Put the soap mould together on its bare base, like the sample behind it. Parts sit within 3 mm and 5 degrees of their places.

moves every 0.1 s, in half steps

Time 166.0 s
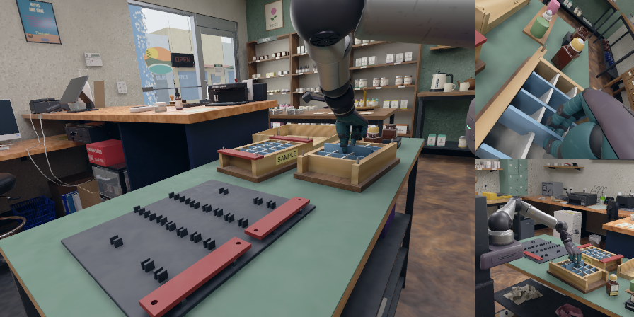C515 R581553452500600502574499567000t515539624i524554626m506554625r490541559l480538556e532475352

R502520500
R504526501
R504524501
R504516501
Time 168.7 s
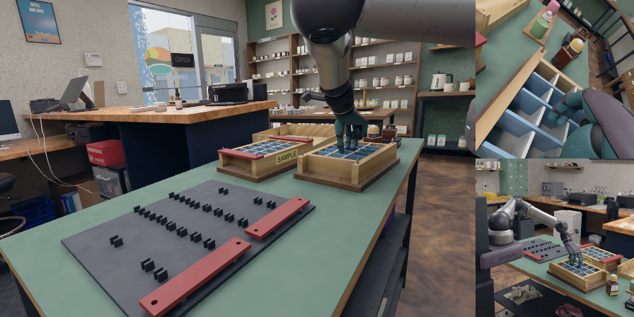C515 R581550452500600502573499568051t515514624i524579626m507580625r490541566l479539560e532473351

R462420452500470500500m500502500e518432420
R449450435500460500500m500499500e525434407
R439478425498452500500e531440402
R434492419498450500500
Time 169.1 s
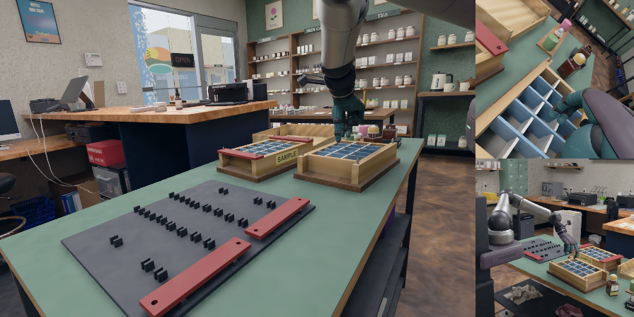C515 R573540443500600502559499581055t515512624i524581626m507582625r490541566l479539560e535462337

R432498419498448500500
R432500419500448500500
R434500419500448502500e553436422
R434500419500448502500e557436431
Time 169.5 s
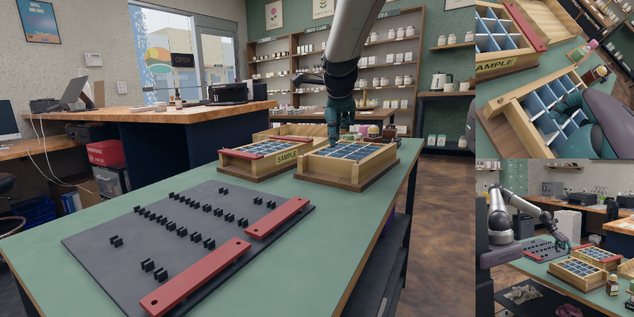C515 R562540430500600501534499594055t515512624i524581626m507582625r490541566l479539560e542453323

R434500419500448500500e559434440
R432500419500448500500e563430451
R432498419500448500500e564428461
R434498419498450500500
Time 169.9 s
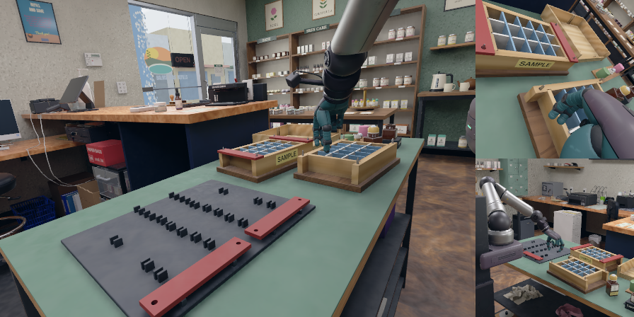C515 R551540417500600501506499600055t515512624i524581626m507582625r490541566l479539560e552442314

R432498419498450500500
R432498419498448500500
R432500419500448502500e565412529
R434500421500448500500e567396567
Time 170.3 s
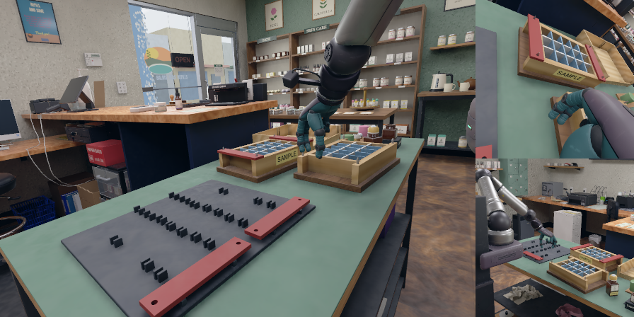C515 R539540405500600501477499597055t515512624i524581626m507582625r490541566l479539560e562430313

R438502422498450500500e568386614
R437496424500452500500e562398625
R433494425500452502500e550426606
R431492423500450502500e533456571
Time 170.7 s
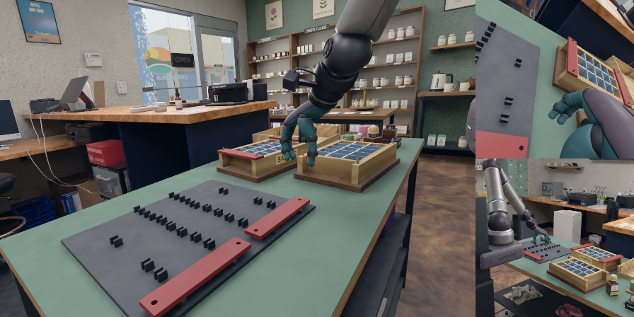C515 R529540393500600500453500588055t515512624i524581626m507582625r490541566l479539560e571415330

R432502421500448502500
R434516421500450502500
R448544439500460502500
R463574457500472502500
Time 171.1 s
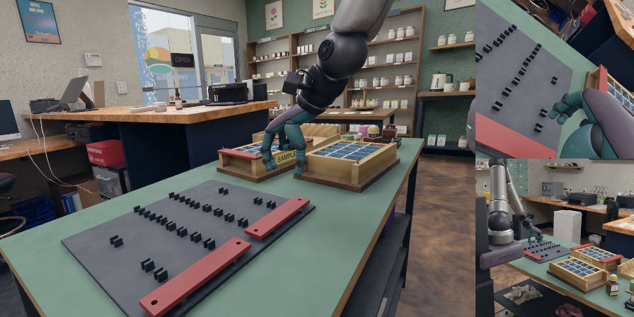C515 R519543381500600501431499572055t515512624i524581626m507582625r490541566l479539560e571412339

R481590475
R492592488
R499566494498498502500
R502538498
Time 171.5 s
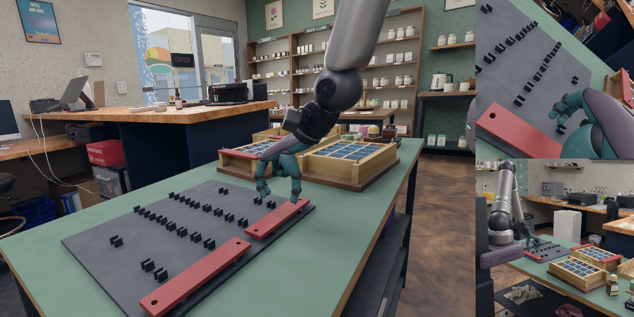C515 R516556378500600501426499567055t515512624i524581626m507582625r490541566l479539560e560420349

hold
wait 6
R504498501
hold
hold
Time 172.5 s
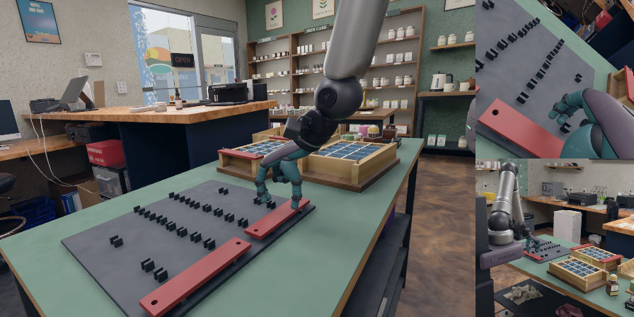C515 R516558378500600500426500567055t515512624i524581626m507582625r490541566l479539560e558422350

R503516503
R503532503
R503544503
R502542500500500500500
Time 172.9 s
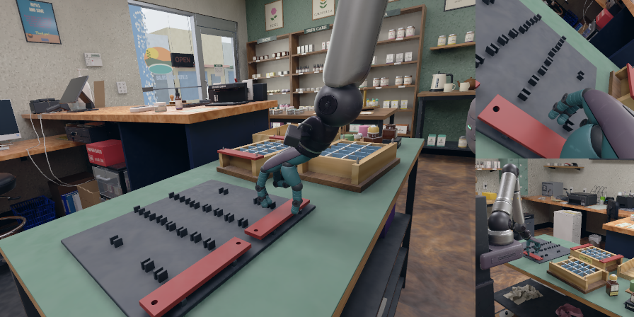C515 R516562378500600500426500567055t515512624i524581626m507582625r490541566l479539560e555425352

R502528500
hold
R502504498
hold
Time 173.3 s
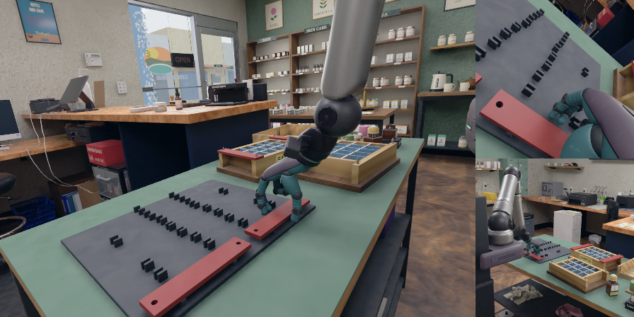C515 R516566378500600500426500567055t515512624i524581626m507582625r490541566l479539560e552428353

hold
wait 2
Rt500505500i500495500m500495500
hold
Rt500505500i500494500m500495500
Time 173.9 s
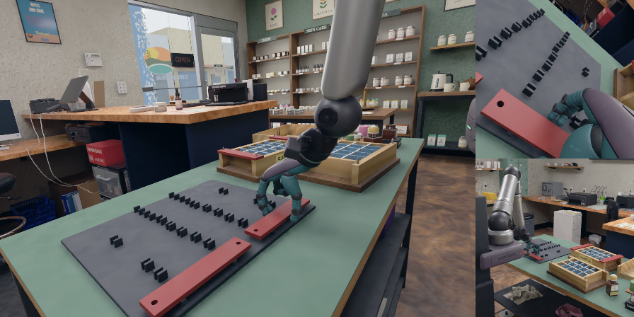C515 R516566378500600500426500567048t515515624i524578626m507578625r490541566l479539560e552428353

Rt500504500i500494500m500495500
Rt500504500i500494500m500495500
Rt500504500i500493500m500495500
Rt500504500i500493500m500495500
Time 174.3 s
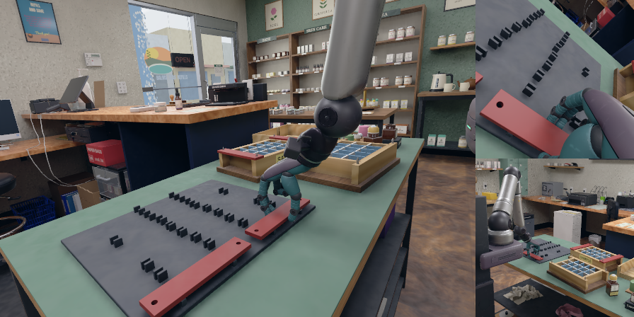C515 R516566378500600500426500567038t515519625i524572626m507573625r490541566l479539560e552428353

Rt500499500i499499499m500495500
Rt501502500i499496499m500499500
Rt501511498i499494498m500497498r500500499l500500499
Rt502519496i499490498m499495497r500500497l501500497
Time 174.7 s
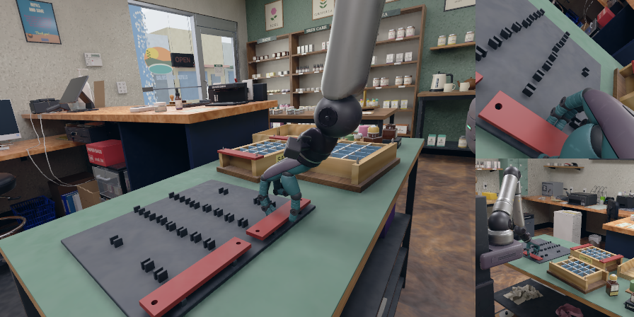C515 R516566378500600500426500567037t515518625i524569626m507570625r490541566l478539560e552428353

Rt502523494i499488497m499492497
Rt502522495r500500497
Rm500491497r500500497l501500497
hold
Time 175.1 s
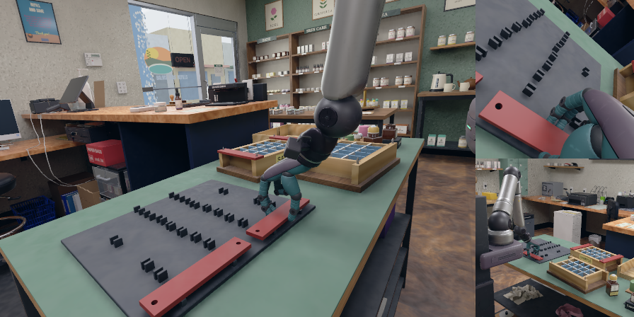C515 R516566378500600500426500567035t515520624i524569626m506570625r490541562l479539556e552428353

Rr500500497
Rr500501497l500500498
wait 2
Rr500500498l501499502
hold
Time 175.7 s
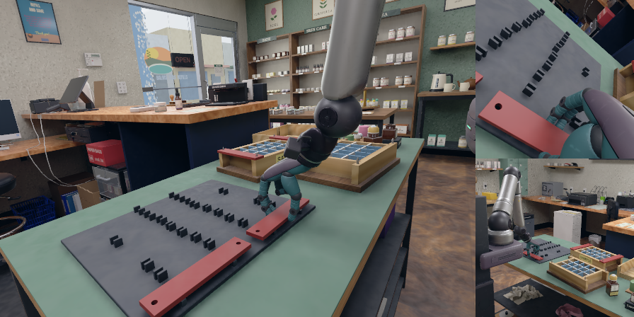C515 R516566378500600500426500567035t515520624i524569626m507570625r490541558l479539554e552428353

Rl501499503
Rl501499502
hold
Rl502499502
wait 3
R502480500
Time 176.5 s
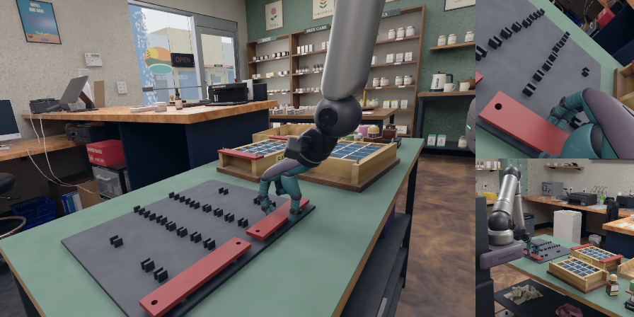C515 R516566378500600500426500567035t515520624i524569626m507570625r490541557l481537557e552428353

R502456500
R502422500
R504394501
R505374503
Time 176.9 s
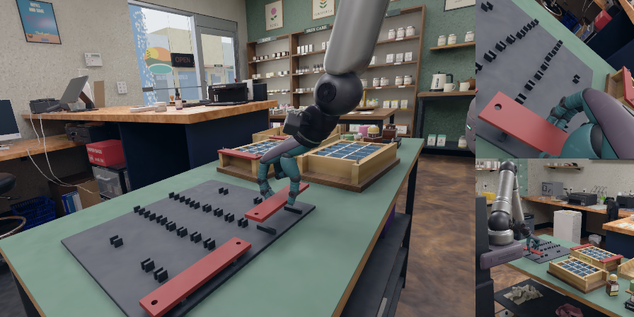C515 R516554378500600500426500567035t515520624i524569626m507570625r490541557l481537557e560420349

R510366510500496500500
R524384530498488500500
R539410552498478500500
R552442569500474500500
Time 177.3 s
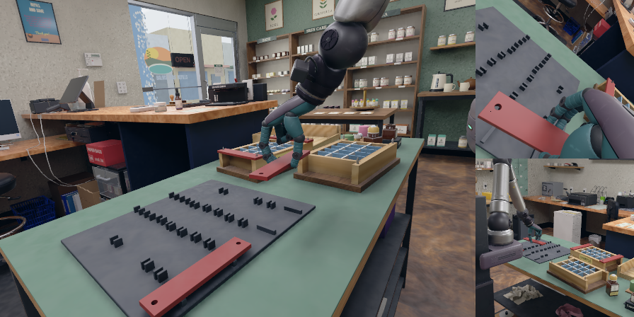C515 R520537383500600500422500562035t515520624i524569626m507570625r490541557l481537557e577408346

R551468571500474500500
R548486566500476500500
R546494560500476500500
R546496560500476502500
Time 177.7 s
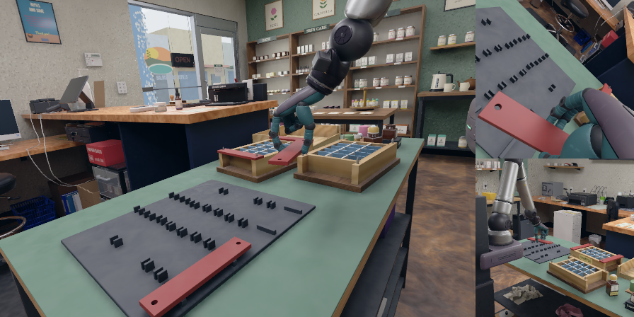C515 R527534393501600500414501551035t515520624i524569626m507570625r490541557l481537557e588404364

R549496563500476502500
R553498563500476502500
R555498564500476500500
R558498560500476500500
